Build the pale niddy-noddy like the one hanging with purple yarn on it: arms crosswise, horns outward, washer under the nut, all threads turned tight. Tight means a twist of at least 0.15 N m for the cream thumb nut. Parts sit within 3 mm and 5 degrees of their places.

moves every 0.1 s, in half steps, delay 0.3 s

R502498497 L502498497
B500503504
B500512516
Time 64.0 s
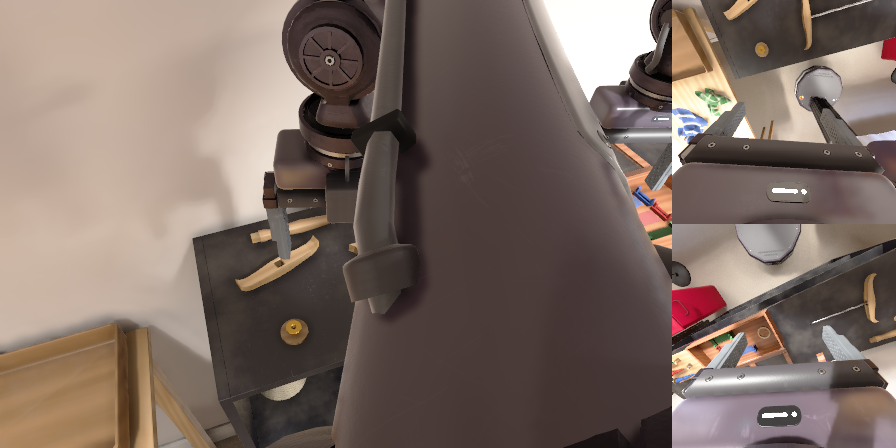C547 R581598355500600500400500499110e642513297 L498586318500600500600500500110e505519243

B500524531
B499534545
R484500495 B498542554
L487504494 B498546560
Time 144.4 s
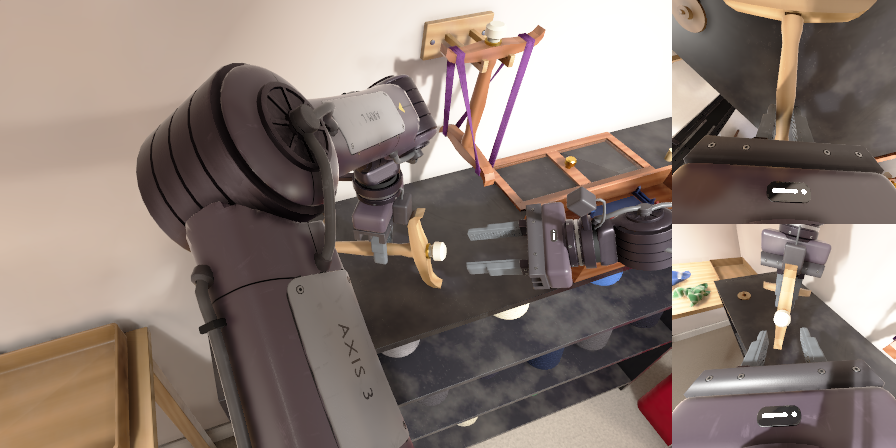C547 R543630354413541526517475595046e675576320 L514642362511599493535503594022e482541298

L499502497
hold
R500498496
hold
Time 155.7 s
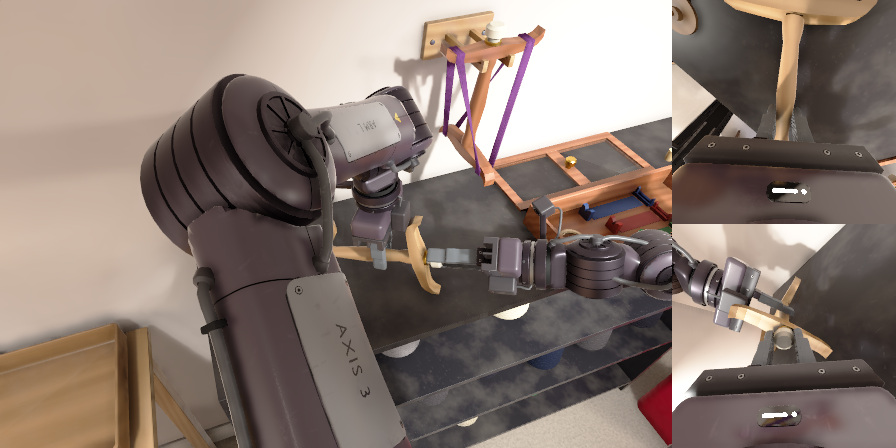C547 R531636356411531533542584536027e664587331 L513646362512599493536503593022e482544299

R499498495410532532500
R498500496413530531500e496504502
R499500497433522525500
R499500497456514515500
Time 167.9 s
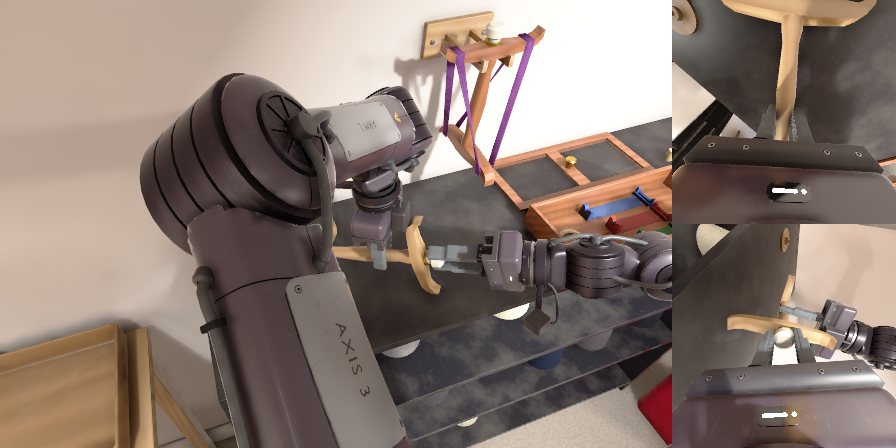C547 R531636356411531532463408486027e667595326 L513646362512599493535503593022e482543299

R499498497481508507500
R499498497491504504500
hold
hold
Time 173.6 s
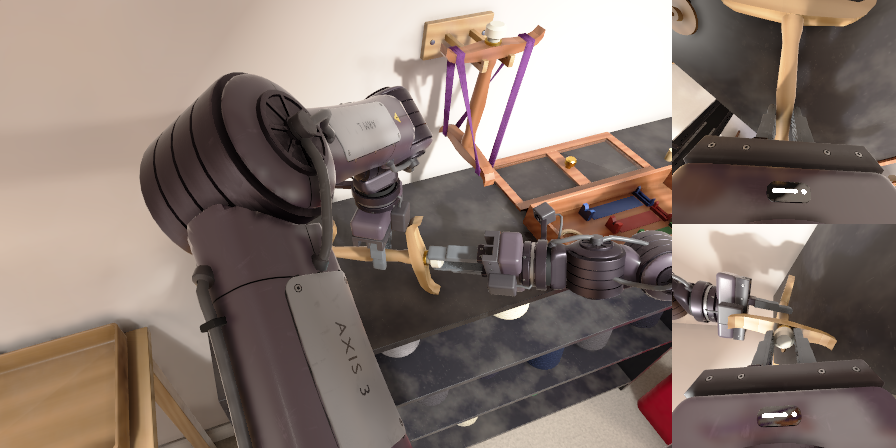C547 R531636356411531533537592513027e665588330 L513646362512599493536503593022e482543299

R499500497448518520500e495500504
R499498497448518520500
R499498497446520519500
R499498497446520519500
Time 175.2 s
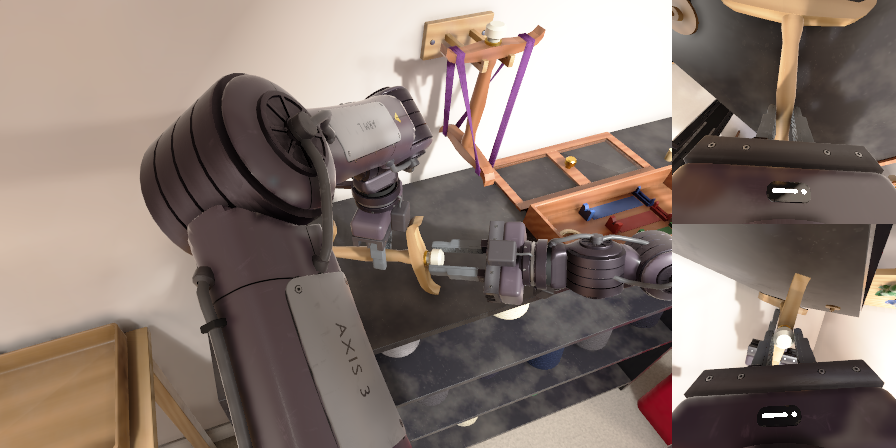C547 R531636356411531532478531408027e666591328 L513646362512599493535503593022e482543299

R499498497446520519500
R499498497446520519500
R499500497448520520500
R499500497447520522500
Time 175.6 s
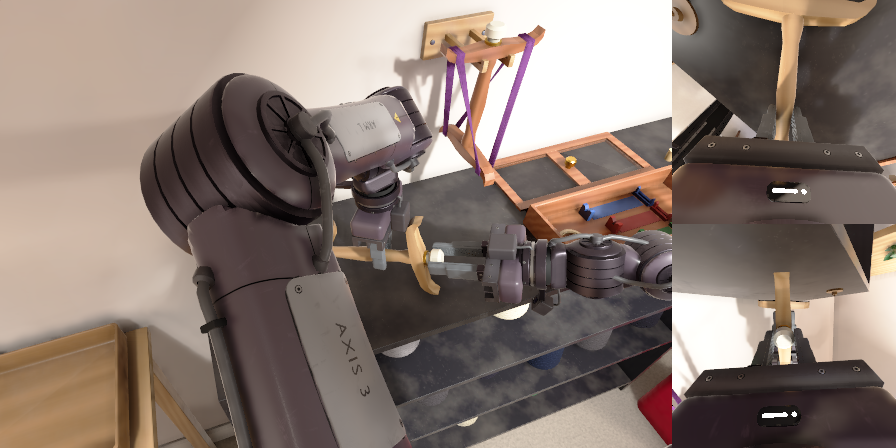C547 R531636356411531532465498406027e666592328 L513646362512599493536503593022e482543299

R499500497448518520500
R498498499461514514500
R499498497474510508500e494496506
R499498497481508505500
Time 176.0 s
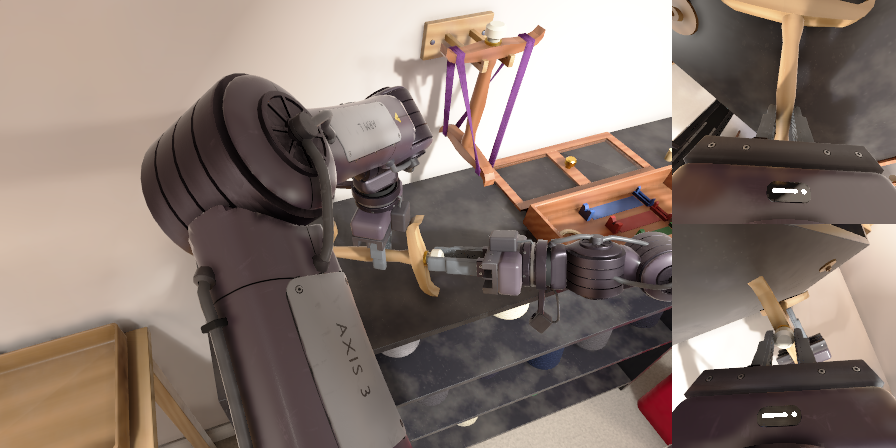C547 R531637356411531532457461419027e666594327 L513646362512599493536503593022e482543299

R499498497482506506500
R499498497482506506500
R498498499481508507500
R499498497481508507500
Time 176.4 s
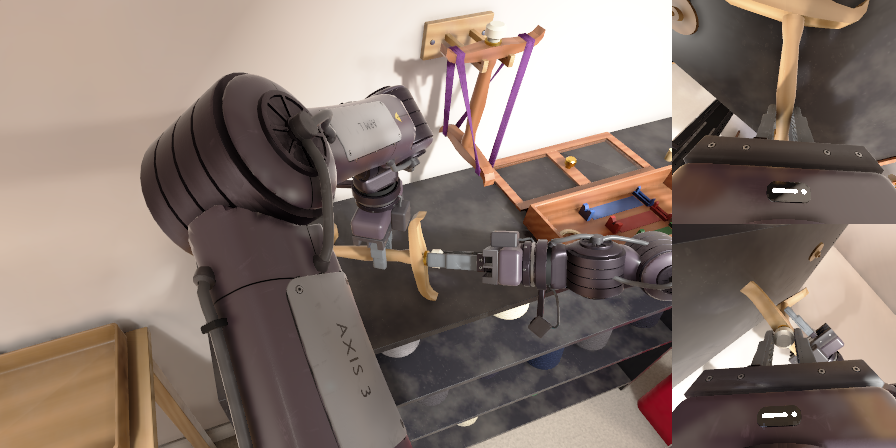C547 R531637356411531532455436438027e666593327 L514645362512599493536503593022e482543299

R499498497482506506500
R499498497482506506500
R499498497481508507500
R499498497481508507500
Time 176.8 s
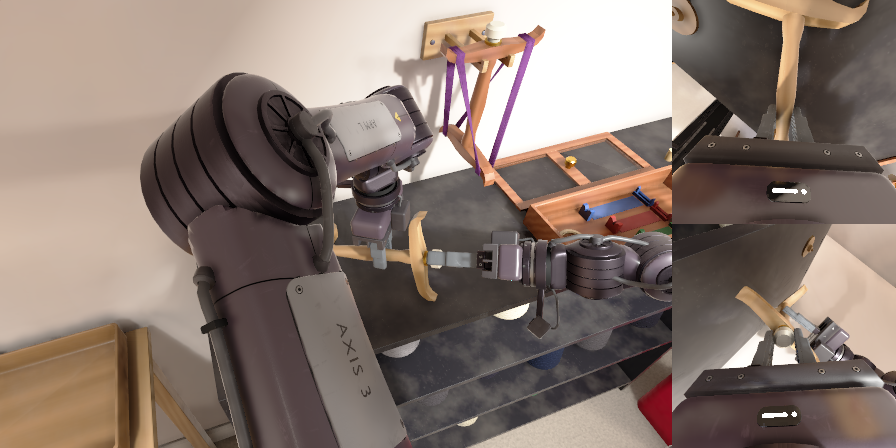C547 R531637356411531532456427448027e666594327 L513645362512599493535502593022e482543299

R499496497482506506500
R498496496482506506500
R498498496481506507500
R498498496481506507500
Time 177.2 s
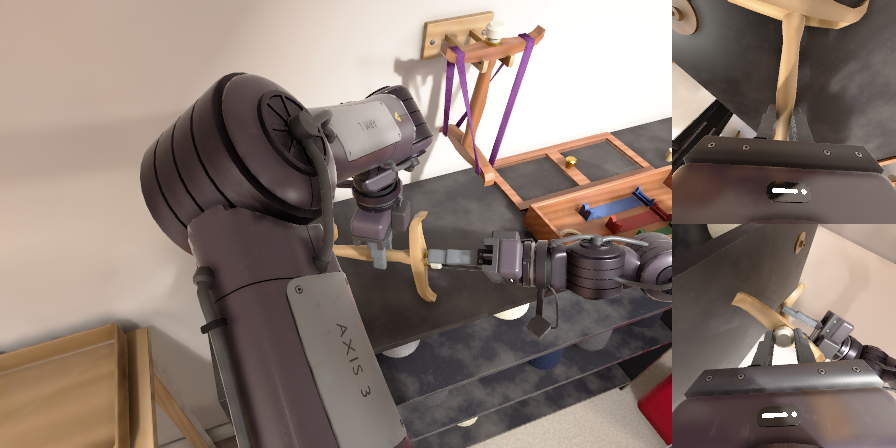C547 R531637356411531533458418462028e667594327 L513645362512599493536503593021e482543299

R499498497481508507500
R499498497481508507500
R499498495480508506500
R499498495467510512500
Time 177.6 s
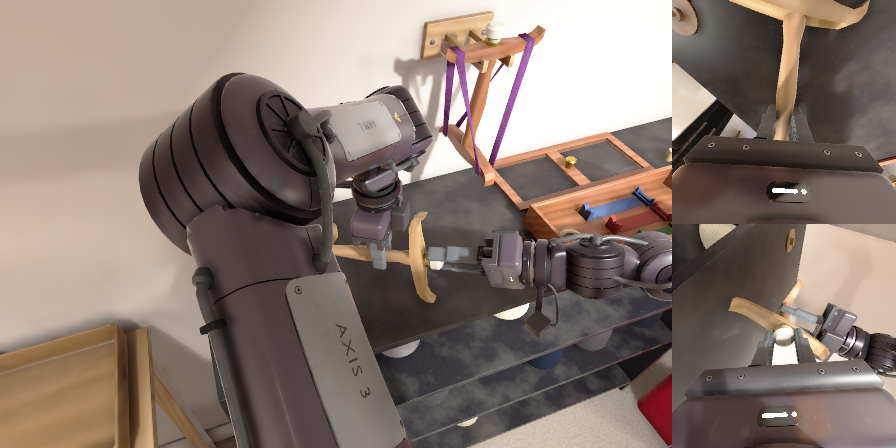C547 R531637356411531532460411476028e667595326 L513645362512599493536503593021e482543299

R499498495456514515500
R499498497468512511500
R499496497484506507500
R498496496493502503500
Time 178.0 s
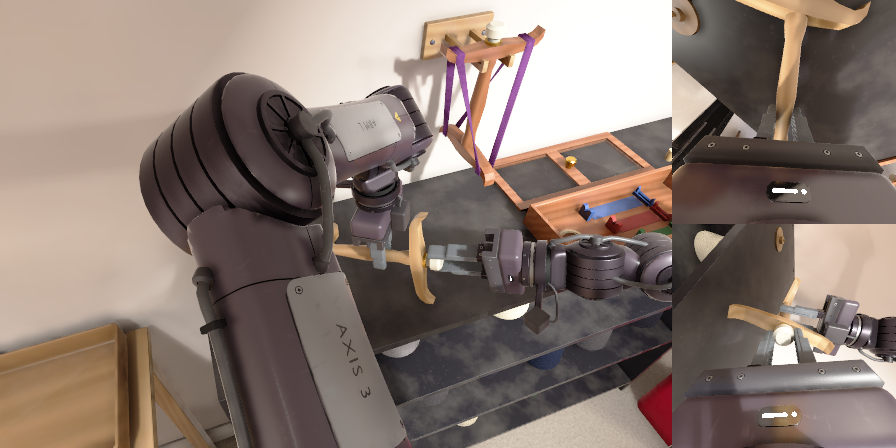C547 R531637356411531533466406495028e667595326 L513645362512599493536503593021e482543299

R498496496496502502500
R498498496495502501500
R499498497493500503500
R499498497496500502500
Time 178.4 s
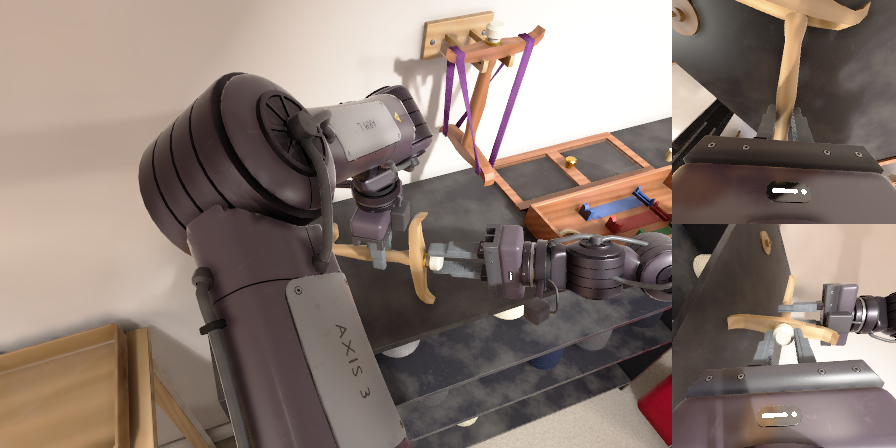C547 R531637356411531533471405512028e667596326 L513645362512599493536503593021e482543298

hold
hold
R498496496500500500516
hold
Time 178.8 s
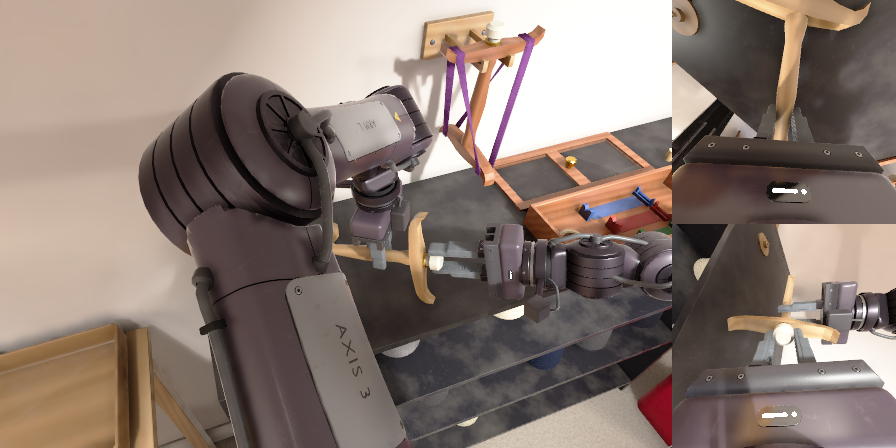C547 R531637356411531532472405515028e667596326 L513645362512599493536503593021e482543299

hold
hold
hold
hold
R503500495
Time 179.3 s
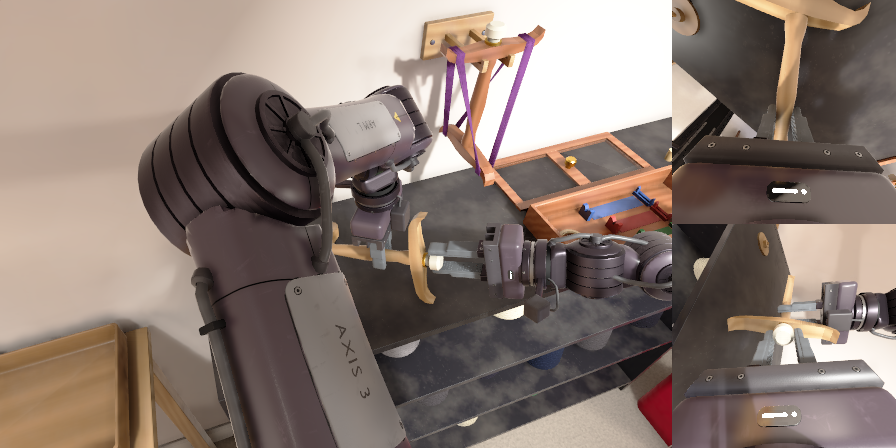C547 R531636356411531532472405515036e667596326 L513645362512599493536502593021e482543298

R509498494
R516494493
R524488491
R535480496
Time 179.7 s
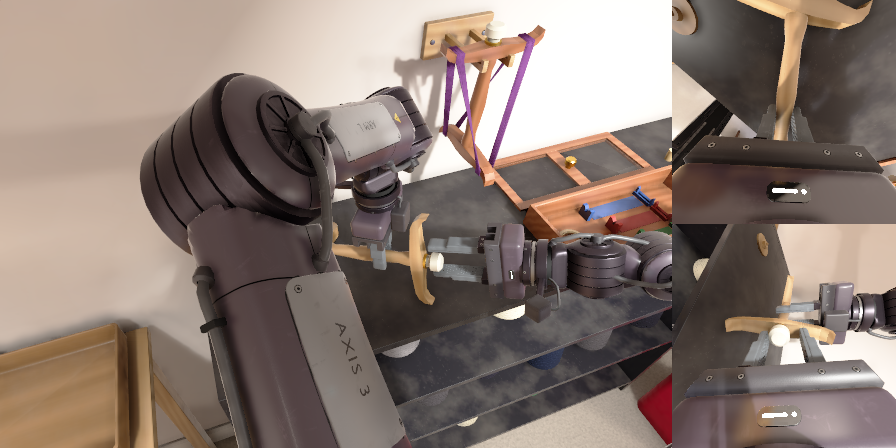C547 R532636356411531532472405515044e667596325 L513646362512599493535503593021e482543299

R547472508
R550466519
R547464526
R538468526
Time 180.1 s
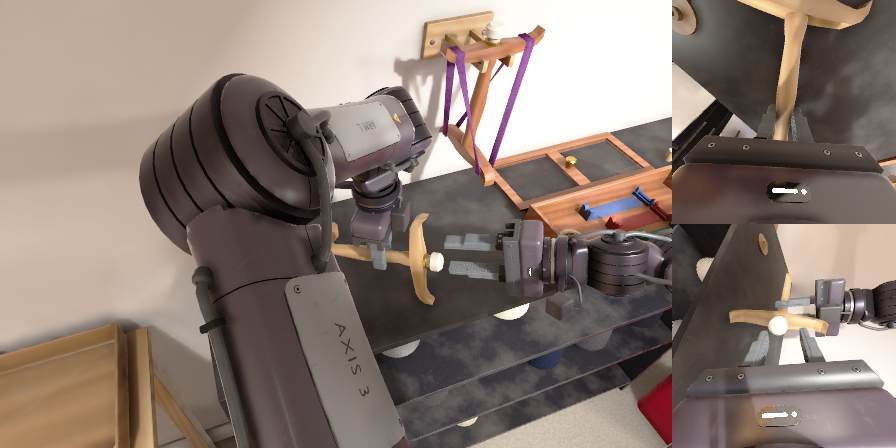C547 R538633355411531533472405515044e672592321 L513646362512599493535503593021e482543299

R526478518
R513486510
hold
hold
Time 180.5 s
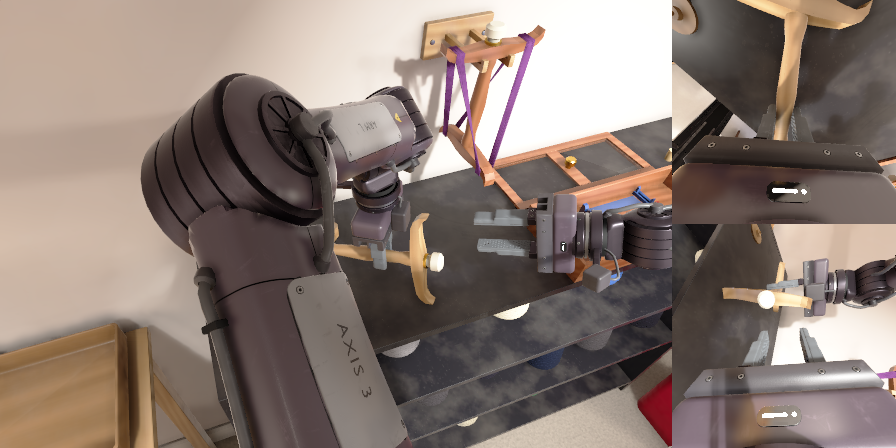C547 R548626361411531533473405515044e679585313 L514646362512599493535503593021e482543299

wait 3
L498498496503500499500
L498498496505500496500
L497498493506500494500
L495500490509500494500
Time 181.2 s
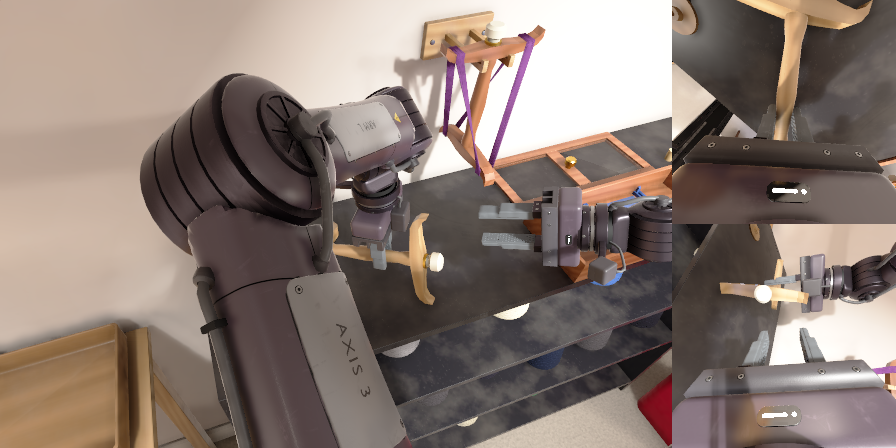C547 R549625362411531532472405515044e680584312 L513646362512599493535503593021e482543299

L495500492510500492500
L495500492510500492500
L495500492509500494500
L497500493509500494500
